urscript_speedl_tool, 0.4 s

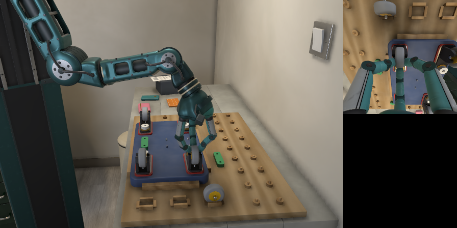R 57 406 717, 0 100 0, -90 0 44, 17, tips 0 -18 151, 15 9 151, -12 7 150. Base. Camera 1323, -1 40 92, 100 1 0

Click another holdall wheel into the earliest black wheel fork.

speedl(in_tool([0.000, -0.001, 0.004, 0.00, 0.00, 0.00]), a=5)
rq_move(253)
set_thumb([0.000, 0.003, -0.005])
set_index([-0.002, -0.005, -0.005])
set_middle([0.002, 0.000, -0.003])
set_base([0.000, 0.000, 0.000])
